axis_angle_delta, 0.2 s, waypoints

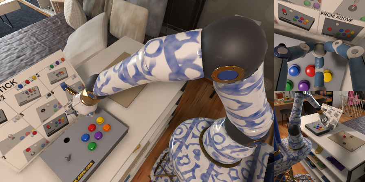R 586 234 947, 52 14 -84, -18 -95 -27, 21, tips 0 -18 146, 16 9 146, -17 9 146. Base. Camera 205 365 1505, 36 -50 -79, -80 -60 3

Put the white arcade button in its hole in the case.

position: -1.2 5.2 -0.3; rotation: -0.05 0.20 0.98 4.7; gripper: 0.6; thumb: 0.0 0.2 -0.1; index: -0.3 -0.1 -0.1; middle: 0.3 -0.2 -0.1
base: 0.0 0.0 0.0
